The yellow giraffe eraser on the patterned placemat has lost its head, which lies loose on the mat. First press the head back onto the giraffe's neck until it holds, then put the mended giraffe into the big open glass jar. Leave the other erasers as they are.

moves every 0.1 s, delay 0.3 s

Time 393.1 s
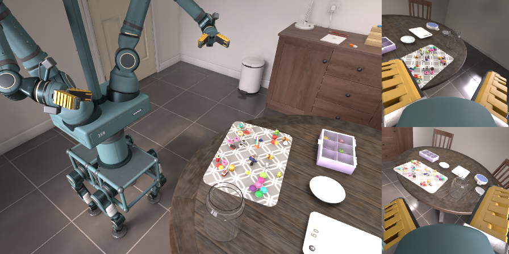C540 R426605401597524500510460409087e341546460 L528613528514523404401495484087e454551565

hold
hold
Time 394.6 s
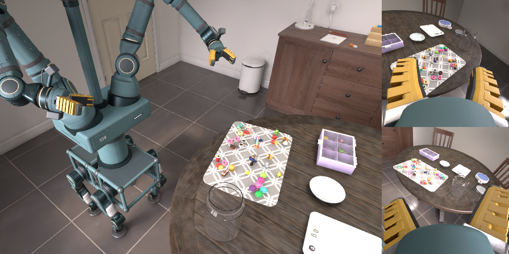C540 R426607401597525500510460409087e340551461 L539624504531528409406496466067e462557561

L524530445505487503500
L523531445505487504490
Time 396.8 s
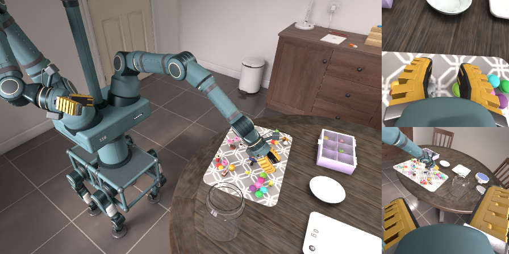C540 R426607401597525500510460409087e340551461 L582689417563567461448500415041e493614482

L486500483498492501500
L482500479497490501481
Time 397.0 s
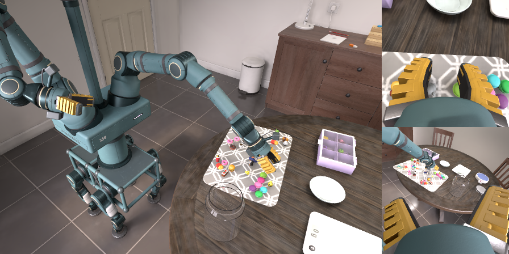C540 R426607401597525500510460409087e340551461 L582689417563567461448500414041e492614481

L481500478497489501500e481506479
L483500480497490501500
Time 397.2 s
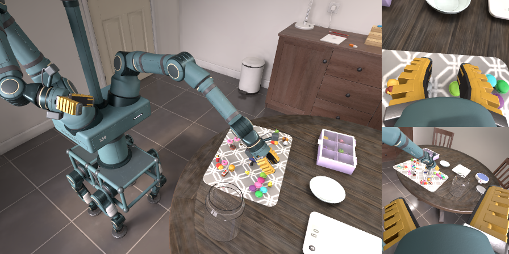C540 R426607401597525500510460409087e340551461 L580689415564567464452498412041e489615477

L489502487498493501500
L492502491499496501500
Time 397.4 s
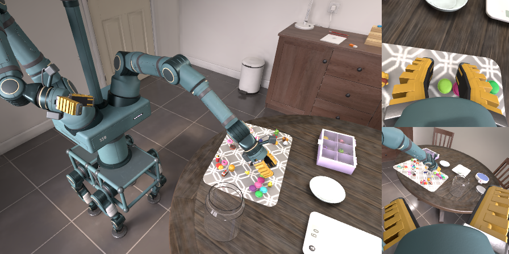C540 R426607401597525500510460409087e340551461 L575689410567567467459496409024e484616472

L497501496499498500500
hold
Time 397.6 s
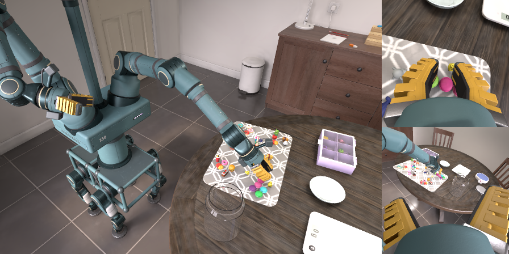C540 R426607401597525500510460409087e341550461 L572689406568567470465494406023e482618469

L500500500500500500500
hold
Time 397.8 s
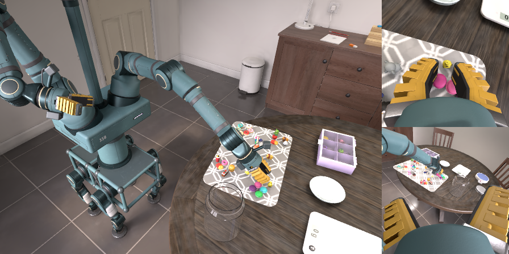C540 R426607401597525500510460409087e340550461 L571689404569567472468493405023e481618469

hold
L503501499
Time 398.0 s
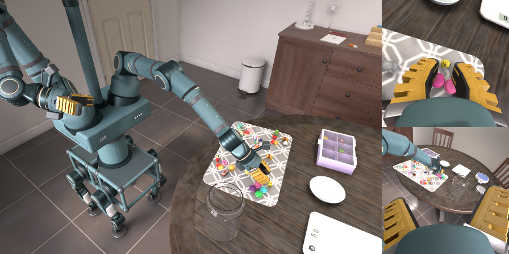C540 R426607401597525500510460409087e340550461 L571689404569567472468493405023e481618468

L506502497500500501500
L509506495499500503500
L511508494499500504500
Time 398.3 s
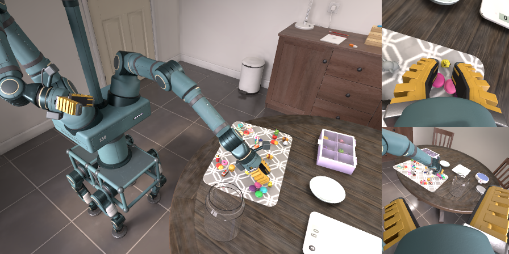C540 R426607401597525500510460409087e341550461 L571689404569567472468493405023e481619469

L510509495499500504500e517527512
L508510497499500503500
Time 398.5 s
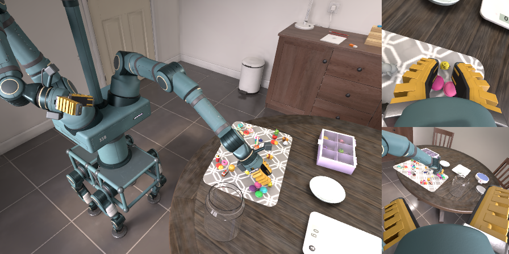C540 R426607401597525500510460409087e341550461 L574691403567569471469491405023e484622470

L507509498
L504507498
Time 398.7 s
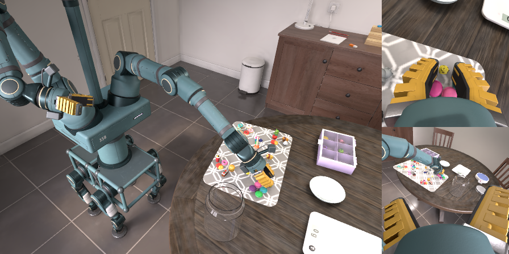C540 R426608401597525500510460409087e340551461 L576693402565570471469490405023e488629473

L502505499
L501503500
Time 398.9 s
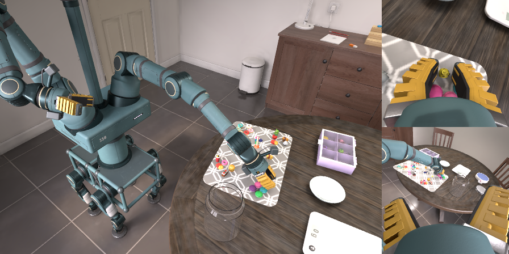C540 R426607401597525500510460409087e340551461 L577695401564571471469489406023e490634474

hold
L500502500
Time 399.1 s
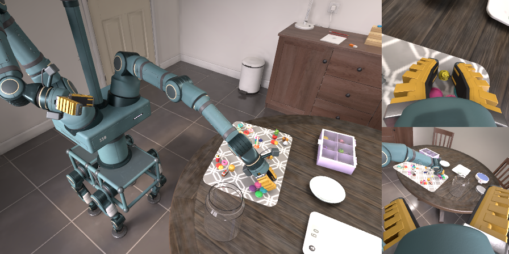C540 R426607401597525500510460409087e340551461 L577695401565571471469489406023e490636474

L500502500500499500490
hold
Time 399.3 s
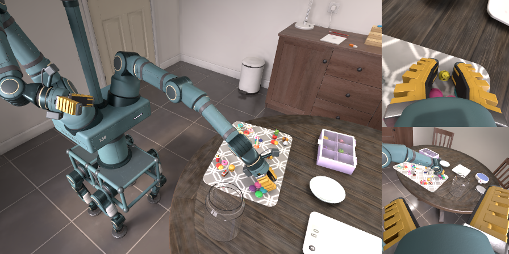C540 R426607401597525500510460409087e340551461 L577695401565570471469489406023e490637474

hold
L500502499
hold
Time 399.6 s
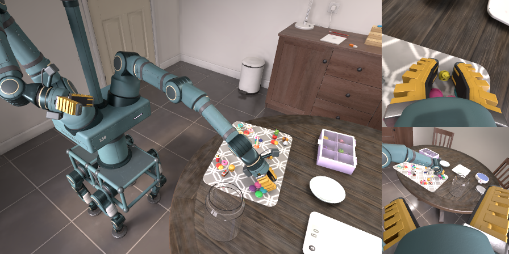C540 R426607401597525500510460409087e340551461 L577695401565570471470490405019e489637474

hold
hold
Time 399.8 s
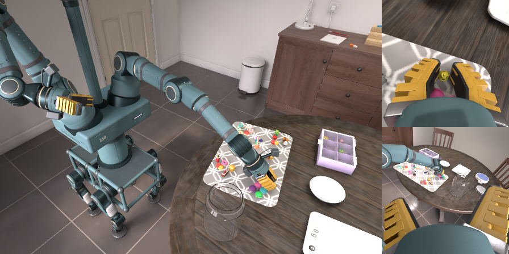C540 R426607401597525500510460409087e340551461 L577695401565570471470490405017e489637474

hold
L500499500
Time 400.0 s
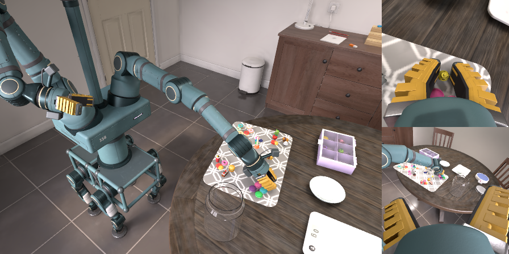C540 R426607401597525500510460409087e340551461 L577695401565570472470490405017e489637474

L500497500
L500494500
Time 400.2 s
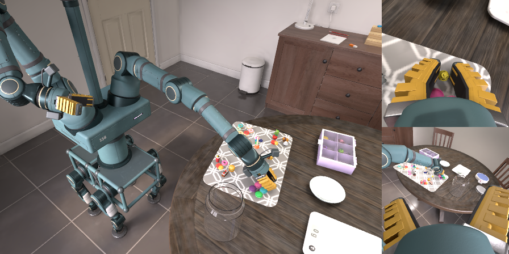C540 R426607401597525500510460409087e340551461 L577695401565571472470490405017e489637474

L500493500
hold
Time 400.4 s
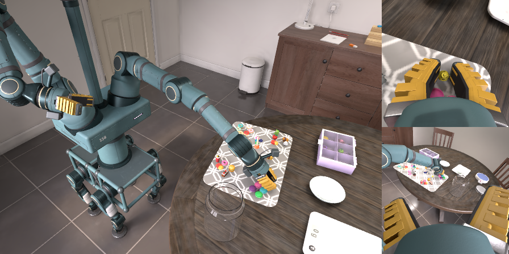C540 R426607401597525500510460409087e340551461 L577695401565571472470489405017e490636474

L500499500
hold
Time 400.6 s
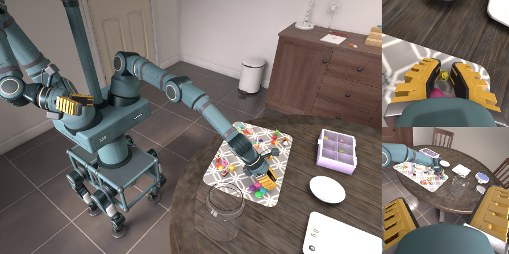C540 R426607401597525500510460409087e340551461 L577694401565571471470489405017e490635474

hold
L499493501
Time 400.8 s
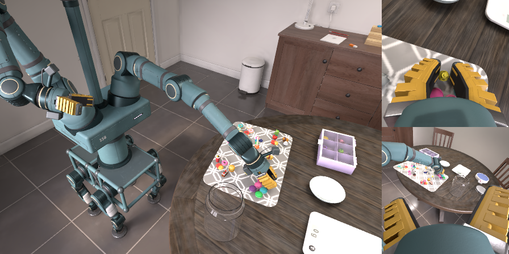C540 R426607401597525500510460409087e340551461 L577693401565571471470489405017e490635474

L497486504
L492480511500501500500
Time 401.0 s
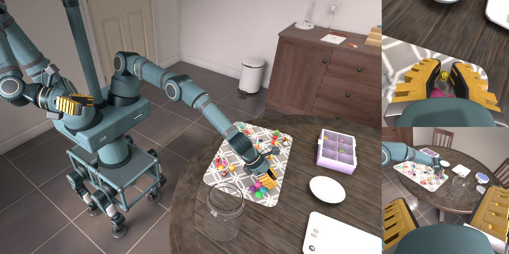C540 R426607401597525500510460409087e340551461 L577693401565570471470489405017e490634474

L486479519500502500500
L482481524500503500500
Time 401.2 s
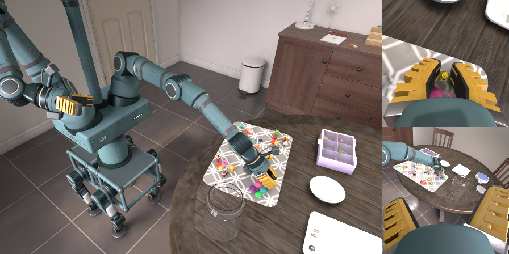C540 R426607401597525500510460409087e340551461 L577691402565570471470489405017e489629474

L478486531500505500500
L475491537500507501500
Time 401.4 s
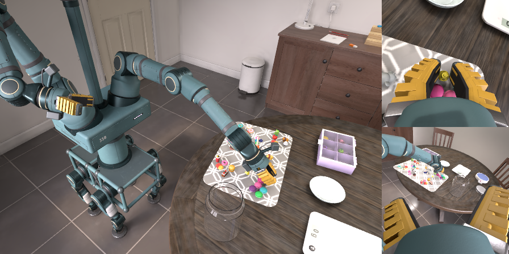C540 R426607401597525500510460409087e340551461 L575687405565570470469489406017e488617475

L471498542501508501500
L469506545501509501500
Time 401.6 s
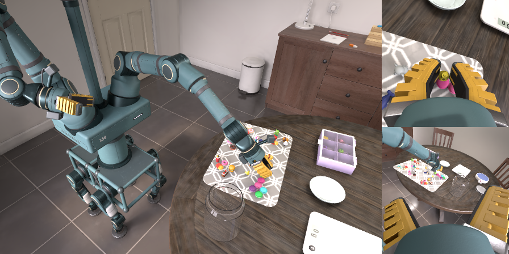C540 R426607401597525500510460409087e340551461 L569682412564570467465489407017e484605477

L471513542500508500500e469485486
L476519536500506500500e477498485
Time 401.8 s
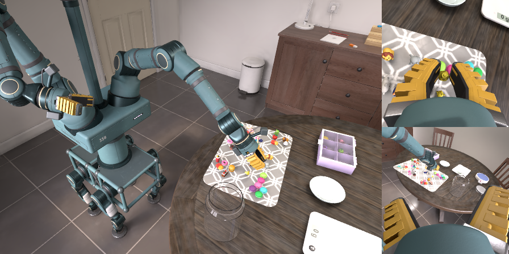C540 R426607401597525500510460409087e340551461 L563681421561570464459489409017e478595477

L484523525501504500500e486508485
L490523515
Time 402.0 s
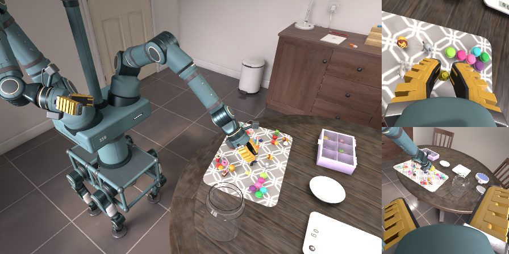C540 R426607401597524500510460409087e340551461 L558683429559570461455488412017e471591474

L495519508
L498513503
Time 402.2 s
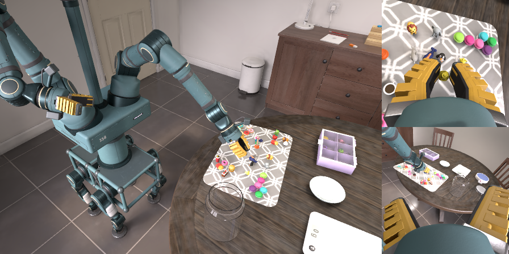C540 R426607401597525500510460409087e340551461 L552688436557570458451489414017e467593470

L500507500
L500505500
